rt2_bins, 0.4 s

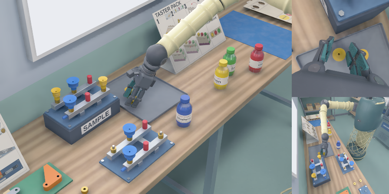R 912 51 846, 39 24 -89, 53 -85 1, 47. Camera 267 1372 1996, 32 -72 -61, -92 -40 0

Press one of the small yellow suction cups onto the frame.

0 128 129 128 128 128 128 188
